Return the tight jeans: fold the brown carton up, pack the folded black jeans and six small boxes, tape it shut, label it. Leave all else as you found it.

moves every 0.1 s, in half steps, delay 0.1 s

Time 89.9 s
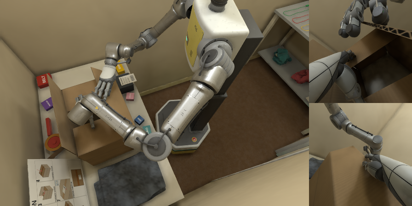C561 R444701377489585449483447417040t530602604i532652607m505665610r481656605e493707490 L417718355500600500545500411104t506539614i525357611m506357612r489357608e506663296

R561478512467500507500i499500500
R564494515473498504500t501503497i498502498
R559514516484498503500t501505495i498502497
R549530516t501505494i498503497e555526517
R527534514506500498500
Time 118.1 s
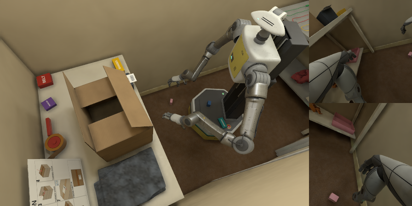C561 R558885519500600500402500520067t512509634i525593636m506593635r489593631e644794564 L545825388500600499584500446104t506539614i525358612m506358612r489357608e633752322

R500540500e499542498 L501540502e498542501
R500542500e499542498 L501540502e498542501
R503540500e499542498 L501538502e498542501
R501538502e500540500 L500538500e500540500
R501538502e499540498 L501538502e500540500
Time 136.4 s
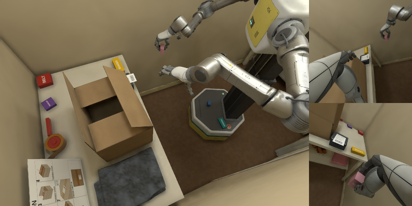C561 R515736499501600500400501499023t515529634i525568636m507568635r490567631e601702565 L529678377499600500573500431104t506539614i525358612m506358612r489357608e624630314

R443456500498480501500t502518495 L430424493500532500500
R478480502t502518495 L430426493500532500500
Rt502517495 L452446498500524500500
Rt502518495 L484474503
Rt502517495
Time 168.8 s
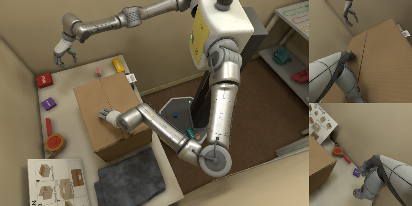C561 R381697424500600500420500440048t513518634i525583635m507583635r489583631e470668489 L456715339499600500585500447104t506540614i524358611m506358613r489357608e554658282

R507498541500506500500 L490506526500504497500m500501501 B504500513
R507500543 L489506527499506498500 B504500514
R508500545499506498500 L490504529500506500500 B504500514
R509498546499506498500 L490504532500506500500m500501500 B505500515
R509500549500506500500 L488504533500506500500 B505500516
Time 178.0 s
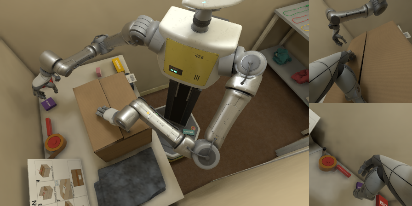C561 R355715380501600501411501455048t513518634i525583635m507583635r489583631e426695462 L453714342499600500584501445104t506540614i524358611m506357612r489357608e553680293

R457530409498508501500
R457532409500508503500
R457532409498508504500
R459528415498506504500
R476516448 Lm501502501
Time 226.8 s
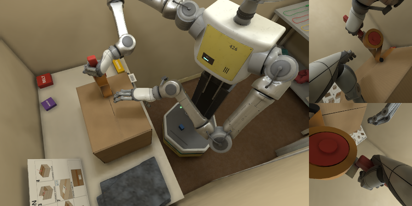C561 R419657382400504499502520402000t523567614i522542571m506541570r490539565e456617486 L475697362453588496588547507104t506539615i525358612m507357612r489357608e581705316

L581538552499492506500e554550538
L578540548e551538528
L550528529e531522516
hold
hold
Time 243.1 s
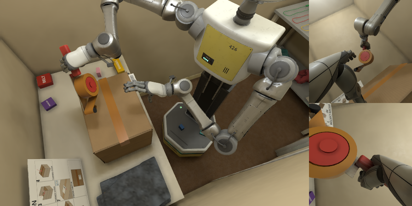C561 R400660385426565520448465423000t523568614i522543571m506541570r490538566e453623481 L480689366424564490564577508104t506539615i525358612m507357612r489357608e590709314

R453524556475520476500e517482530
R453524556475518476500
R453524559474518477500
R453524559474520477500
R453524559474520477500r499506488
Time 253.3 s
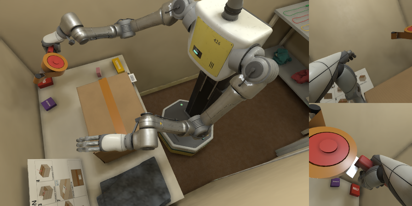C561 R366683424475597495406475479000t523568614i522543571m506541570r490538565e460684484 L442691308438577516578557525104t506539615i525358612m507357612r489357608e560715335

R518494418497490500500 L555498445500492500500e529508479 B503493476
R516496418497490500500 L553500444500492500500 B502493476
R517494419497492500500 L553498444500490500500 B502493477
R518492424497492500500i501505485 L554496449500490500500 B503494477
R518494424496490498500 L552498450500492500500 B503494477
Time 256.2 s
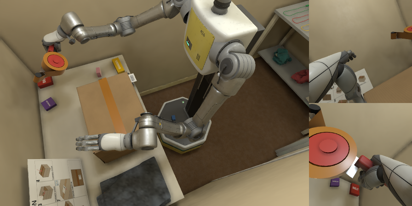C561 R366683426475597494406474479000t523568614i522543571m506541571r490538565e459683488 L441691309438577517578558524104t506539615i525358612m507357612r489357608e555721334

R503494500e489508493 Le484514490
R503490500i500506485e488508492 Le483516488
Re488510492 Le481520487
Re488512492 Le479520486
Re487514490 Le477522485
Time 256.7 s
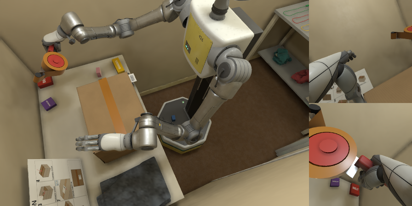C561 R366683426475597494406474479000t523568614i522543571m506541571r490538565e457686487 L441691309438577517578558524104t506539615i525358612m507357612r489357608e552725332

Re487514490 Le476522483
Re487514490 Le476522483
Re487512490 Le476522483
Re487512490 Le476520483
Rm499509496e488512489 Le476520483
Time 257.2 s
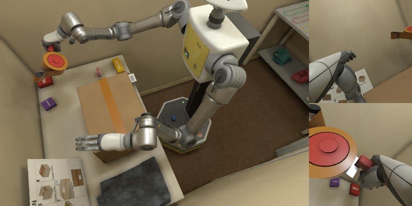C561 R366683426475597494406474480000t523568614i522543571m506541571r490538565e454690486 L441691309438577517578558524104t506539615i525358612m507357612r489357608e547732328

Re488512489 Le475520485
Re488514489 Le475520485
Re488512489 Le476518483
R504496502e490510490 Le479516486
Re492508491 L504498502e481512490
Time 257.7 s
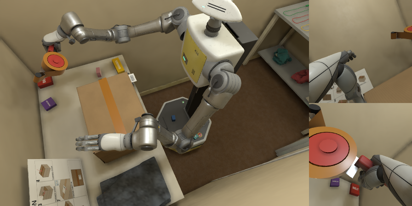C561 R366683426475597494406474479000t523568614i522543571m506541570r490538565e451694484 L441691309438577517578558524104t506539615i525358612m507357612r489357608e541737323

Re494506492 Le487510493
hold
R503496500m500510497e497502493 Le493504498
hold
hold
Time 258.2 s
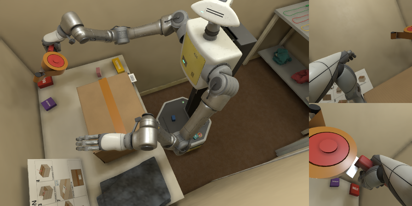C561 R366683426475597494406474479000t523568614i522543571m506541570r490538565e450696483 L441691309438577517578558524104t506539615i525358612m507357612r489357608e538740321

hold
hold
R507530528498502494500
R510566556498504488500
R510582569499506486500
R509580568499506486500m499510497
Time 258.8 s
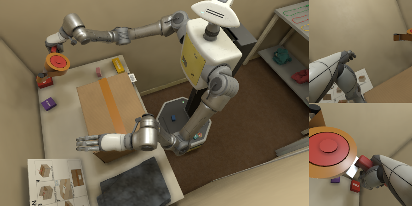C561 R367690431478597495404478481000t523568614i522543571m506541570r490538565e452701487 L441691309438577517578558524104t506539615i525358612m507357612r489357608e538740321

R509578565501506486500
R510578564501506486500
R510578564501506486500
R510580566500506487500
R509580565499506486500
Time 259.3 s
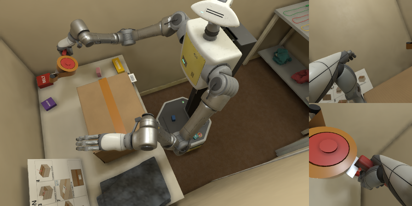C561 R369713449490599498402490486000t523568614i522543571m506541570r490538565e459712498 L441691309438577517578558524104t506539615i525358612m507357612r489357608e538740321

R506582562500506487500
R495586548500504490500
R485590533499504493500
R474592519499502496500e509516495
R469586507e504512486
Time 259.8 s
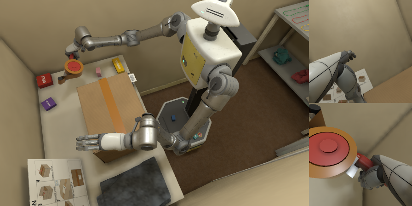C561 R368737463500600500400500490000t523568614i522543571m506541570r490538565e465721505 L441691309438577517578558524104t506539615i525358612m507357612r489357608e538740321

R480552501r500506488e500506484
hold
hold
R504492499
hold
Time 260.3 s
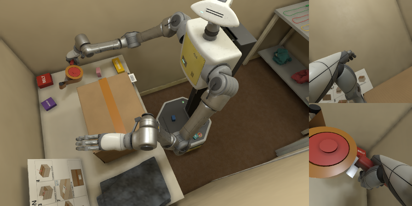C561 R364749464501600500400501490000t523568614i522543571m506541570r490538565e466722503 L441691309438577517578558524104t506539615i525358612m507357612r489357608e538740321

hold
Rr499506488
R500494500
hold
hold
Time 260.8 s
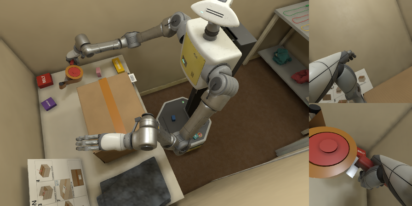C561 R363749464500600500400500490000t523568614i522543571m506541570r490538565e466722503 L441691309438577517578558524104t506539615i525358612m507357612r489357608e538740321

hold
R504530505
R503566507
R505578509
R504562505
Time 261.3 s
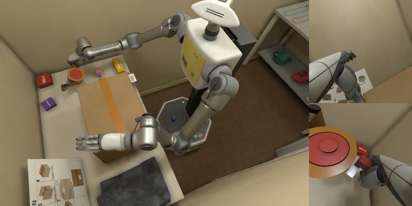C561 R363759465501600500400501490000t523568614i522543571m506541570r490538565e468725503 L441691309438577517578558524104t506539615i525358612m507357612r489357608e538740321

R503542500
R502526496
R503520495r499506488
R503522495
R503522495
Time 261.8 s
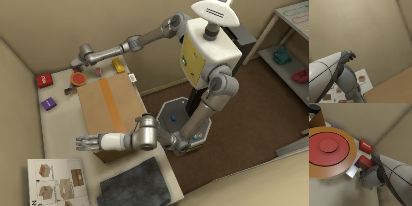C561 R363770465501600500400501490000t523568614i522543571m506541570r490538565e470728501 L441691309438577517578558524104t506539615i525358612m507357612r489357608e538740321

R503520495
R503510497
hold
hold
L503498500
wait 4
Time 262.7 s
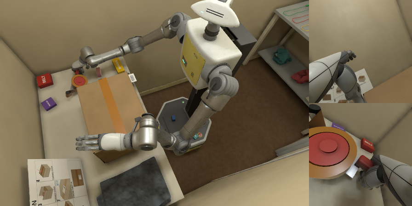C561 R363774464500600500400500490000t523568614i522543571m506541570r490538565e471730499 L441691309438577517578558524104t506539615i525358612m507357612r489357608e538740321

Rt495479514i499498506m499501510r499500510
Rt494473512i499500507m499502511r498500510
Rt494471510i501502510m499502511r498501510
R503494500t495472503i502503510m500503511r498502511
Rt495470505i502504510m500504511r499503511
Rt496480505i502505510m500505511r500504511
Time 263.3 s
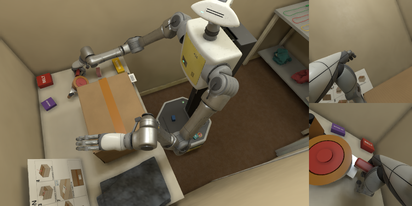C561 R363774464501600500400500490000t517537627i522543583m505543584r487539578e471730499 L441691309438577517578558524104t506539615i525358612m507357612r489357608e538740321

R503496500498500501500t498493503i501506510m500506511r501505511
Rt500503501i500507510m500507511r501506511
Rt499496501i499508510m501508510r500507510
Rt498491500i499509509m501509510r500508510
Rt498490500i500509509m501510510r500509510
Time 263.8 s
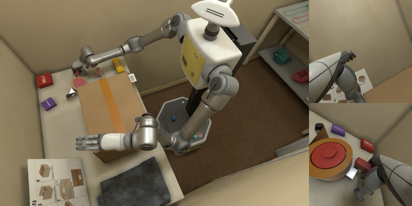C561 R364774464501600499400500490016t514519632i523550600m505552602r488547596e471730500 L441691309438577517578558524104t506539615i525358612m507357612r489357608e538740321

Rt499493500i502510509m501510509r500510509
Rt497483499i501506507m499494502r500496502
R502500499503500500500t499494501i500512507m500498504r500500504
Rt499495500i498513506m500507506r500510507
Rt501508502i497513506m501513508r500512508
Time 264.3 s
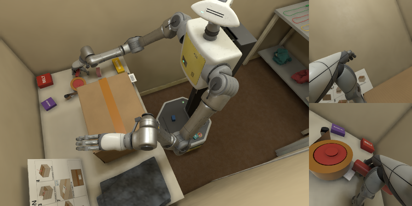C561 R363774464500600500400500490044t510500632i524564614m505558613r488552607e471730499 L441691309438577517578558524104t506539615i525358612m507357612r489357608e538740321

Rt502515501i495514504m500510507r499513508
Rt503516501i497507504m500505505r500510506
Ri499499503m500503505r500507505
R503496500i503492503m501503505r501503504
Ri504492503m501504504r501501504
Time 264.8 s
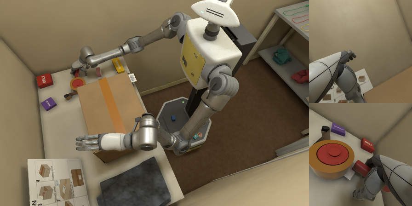C561 R363774464501600500400501490043t513517634i520581622m505572624r488571620e471730499 L441691309438577517578558524104t506539615i525358612m507357612r489357608e538740321

Ri504492503m501504504r500502504
Ri503493502m500504504r500503504
Ri502498503m500504504r500504504
Ri500505503m500504504r500505503
Ri498509504m500505504r500505503
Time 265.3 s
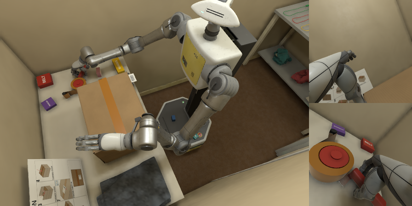C561 R363774464500600500400500490039t513518634i526570627m506578632r489576626e471730499 L441691309438577517578558524104t506539615i525358612m507357612r489357608e538740321

Ri498492501r500504503
Ri499500503r500504503
Ri500502503r500503502
Ri501509503
Ri501507503
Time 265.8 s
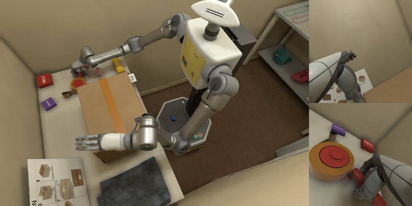C561 R363774464500600500400500490044t513518634i524574632m506583636r489583631e471730499 L441691309438577517578558524104t506539615i525358612m507357612r489357608e538740321

Ri501506502
hold
hold
hold
hold
R503474500
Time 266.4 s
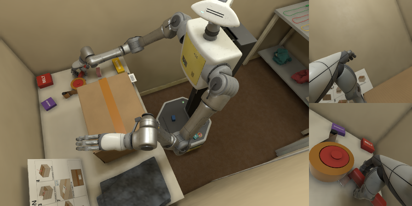C561 R363774464500600500400500490048t513518634i525583635m506583636r489583631e471730499 L441691309438577517578558524104t506539615i525358612m507357612r489357608e538740321

R503450500
R503440500
R506440501
R519434505
R535426508e502490532
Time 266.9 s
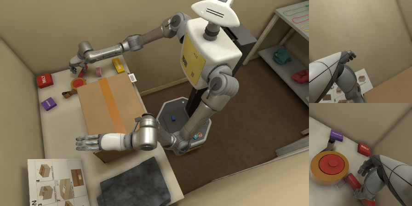C561 R364761464500600500400500490048t513518634i525583635m506583636r489583631e469727501 L441691309438577517578558524104t506539615i525358612m507357612r489357608e538740321

R554420513
R568414514
R575412516
R575414516
R575414516
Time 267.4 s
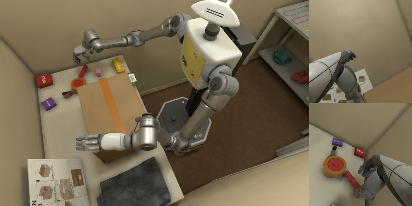C561 R380740468499600500400499490048t513518634i525583635m506583636r489583631e473727512 L441691309438577517578558524104t506539615i525358612m507357612r489357608e538740321

R571420514500500497500
R546448509
R517480505
hold
hold
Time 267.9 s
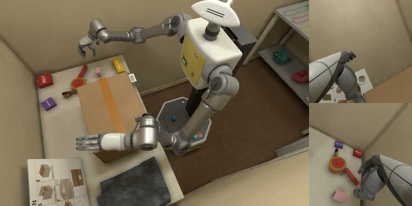C561 R391726470500600500400500490048t513518634i525583635m506583636r489583631e475725518 L441691309438577517578558524104t506539615i525358612m507357612r489357608e538740321

R503498500
hold
hold
R503498500
R503498500
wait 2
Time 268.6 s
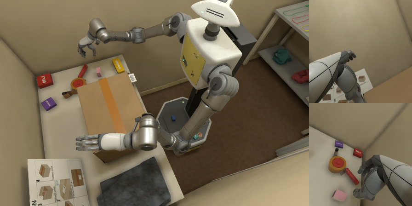C561 R391727470500600500400500490048t513518634i525583635m506583636r489583631e474725518 L441691309438577517578558524104t506539615i525358612m507357612r489357608e538740321

Lt500501500i500501502
Lt500495505i500507509m500504505r500501502
Lt501486512i501516516m500508510r500508509
Lt502477515i501522518m500523519r500518517
Lt502478512i500522514m500525518r500521517
Lt502484507i499516508r500521514
Lt501492503m500510505r500513507
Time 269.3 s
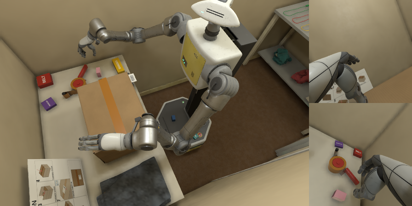C561 R391727470500600500400500490048t513518634i525583635m506583636r489583631e474725518 L441691309438577517578558524104t508518630i525379631m507377631r489373624e538740321

Lr500508504
hold
Rt500499500i500502501
Rt499493501i500509502m500505500r500502500
Rt497485501i499515502m500514501r500510501
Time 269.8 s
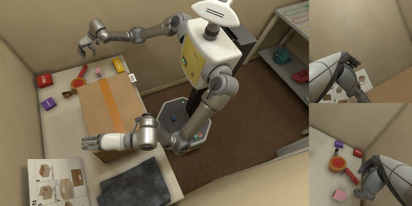C561 R391727470500600500400500490049t513518634i525584636m506583636r489583631e474725518 L441691309438577517578558524104t509510633i524387635m506387636r489387632e538740321

Rt496477500i500523500m500521501r500518501
Ri500520497m500518500r500521501
Rt498488498m500516498r500517499
Rt499494499m500510499r500512499
Rr500507499
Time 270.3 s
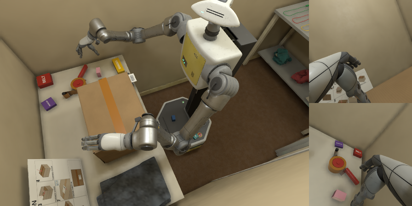C561 R391727470500600500400500490099t509493634i525608636m507609635r488608632e474725518 L441691309438577517578558524104t509510633i524387635m506387636r489387632e538740321

hold
R508494488491498502500t501505500i500502499m500495500r500496500 L518502490509504498500t501495501i500504501m500504500r500503500
R519490466478494502500t501509501i500498499m500491500r500492500 L544508475521508494500t501491501i500507501m500507500r500507500
R529486450467492501500t502511500i500495499m500489500r500489500 L565512463531512490500t502489501i500510501m500510500r500510500
R533486445463492502500t502510500i500494499m500489500r500489500 L572512459535514489500t502490500i500510500m500511500r500511500
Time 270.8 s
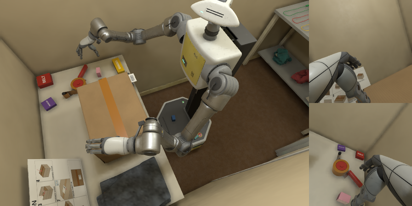C561 R394726465500599490401498488092t510497634i525605637m507606636r488607632e476727517 L447692306441577526581553526094t510503634i524393636m506392635r489392632e541740319

R530488445463492502500t502510500i500493499m500489500r500489500 L569514462536514491500t502491500i500510500m500511500r500511500
R528490446463490502500t502510500i500492500m500489500r500489500 L565516465535514492500t502491500i500509500m500511500r500510500
R527488447463490502500t502511500i500490500m500489500r500489500 L556522470536512494500t502490500i500509500m500511500r500510500
R528490449463492502500t502511500i500490500m500489500r500489500 L544526477537510495500t502490500i500509500m500511500r500511500
R528490449463492502500t502510500i500489500m500489500r500489500 L533530486539508497500t501491500i500509500m500511500r500511500e514516514
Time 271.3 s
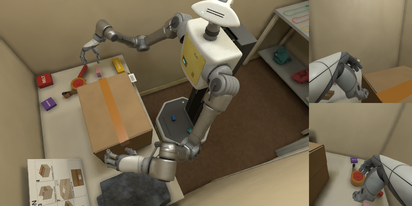C561 R401722449500590457402491481060t513514634i525592636m507589636r489589632e482737511 L464697298451566557587537531062t512488634i524409636m506410636r489409632e551742313

R528492449463490499500t501507500i500489500m500495500r500495500 L526534491537508498500t501491500i501510500m500505500r500510500e509520524
R525492454463490499500t500502500i500495500m500495500r500496500 L519538495537506501500t500498500i500505500m500505500r500505500
R521494462463492496500t500502500i500495500 L513538497537504501500t500498500i500505500m500504500r500503500
R520498471464490493500t500502500 L511540501538504503500t500498499i500504499m500502499
R518498478464490491500t501512498i500492499m500496499 L509540505538502503500t501487498i500510498m500503499
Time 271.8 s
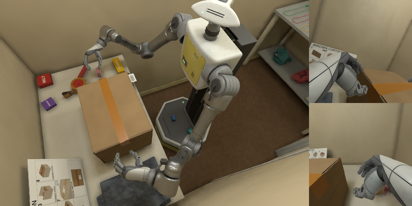C561 R408720436506571430404486477041t514522634i525580636m506579636r489580632e490746503 L469706297455542579589525537044t514480634i525420636m506420636r489420632e555747320

R516500482464490491500t500501500i500499500m500500499 L508542506537502504500t500498500i500501500m500501500
R514502486464490488500i500501500m500501500 L508548506536504509500t500495500i500502500m500502500
R514502489466490487500 L506550508531506516500t499505501i500496501m500500501
R514504491466490487500 L504552512523506525500
R514506491467490488500 L501548514512504531500m500499500e511516532
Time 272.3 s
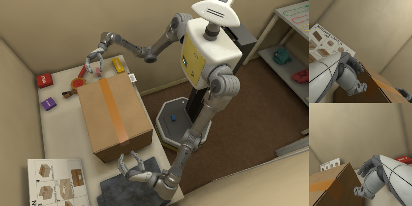C561 R412719430520544412405488472038t514524634i525578636m507579635r489580632e496752497 L471718299456510589589521541036t514475634i525423635m506422635r489420632e558754331

R512506493466488489500 L499540514503504536500e523510510
R512508490465488492500 L499532511493502536500e516504497
R512512490465488498500 L498526510488500536500e509500492
R512516490465488505500 L497522513487500534500e501496492
R511518488467490514500e514508489 L499520511487500534500e486494496
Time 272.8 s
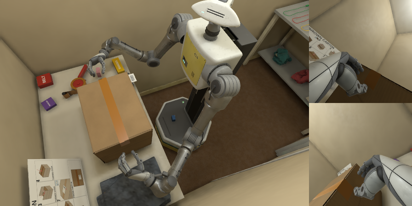C561 R416721427532513406407483466039t514523634i525578636m507579635r489580632e502756491 L470727303458498591578550537039t514477634i525422636m506421635r489420632e561757335

R510520487472492520500e508504504 L498520510485500535500
R510520490475494526500e502502506 L496520511485500535500
R508520491478496530500e498500494 L496514511487500526500e481490490
R506522492482500532500e492496494 L499508506493500513500e496494488
R508520491484500534500e488494492
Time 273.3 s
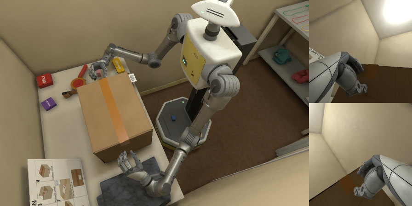C561 R418726424537499407417455468039t514523634i525578636m507579635r489580632e505757490 L469732305458497591560574530040t514477634i525422636m506421635r489420632e557756335

R508520491487500534500e483494485
R505520491487500534500e477490490
R504520492487500534500e473488486
R503516495487500526500e478490482
R503506497493498513500e486494489
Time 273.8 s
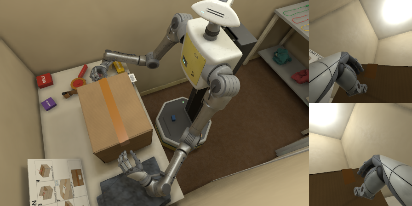C561 R419731421537497407435428476039t514523634i525578636m507579635r489580632e501756487 L469732305458497591560574530040t514477634i525422636m506421635r489420632e557755334

R503500500
hold
hold
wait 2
R498500501 L501498504
hold
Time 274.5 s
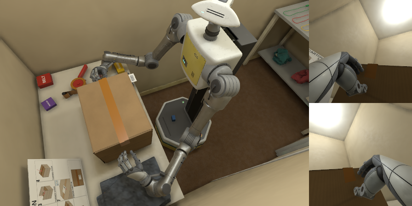C561 R419732421538497407437426477039t514523634i525578636m507579635r489580632e500755486 L469732305458497591560574530040t514477634i525422636m506421635r489420632e557755334

hold
hold
R505496491e498498507 L499496511e509500495
R509494480e497498513 L496494524e519504498
R512494477e498498507 L495494525e514506504
